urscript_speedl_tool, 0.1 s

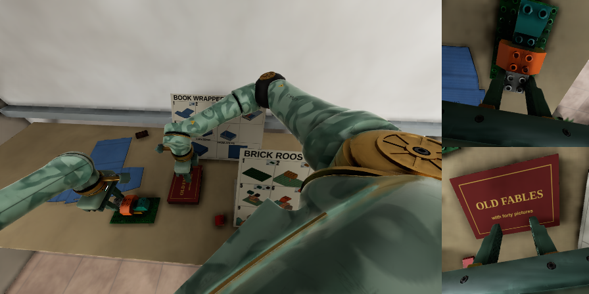R -125 510 306, 0 100 -1, 0 1 100, 42. L -358 507 193, -1 100 0, 1 0 -100, 30. Base. Head -41 49. Camera 593, 0 75 66, 100 0 0

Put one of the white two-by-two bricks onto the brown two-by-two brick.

speedl(in_tool([0.000, 0.000, 0.000, 0.00, 0.00, 0.00]), a=5) # right
rq_move(157) # right
speedl(in_tool([-0.001, 0.000, -0.010, -0.02, 0.02, 0.02]), a=5) # left
rq_move(255) # left
set_base([0.000, 0.000, 0.00])
set_head([0.00, 0.00])
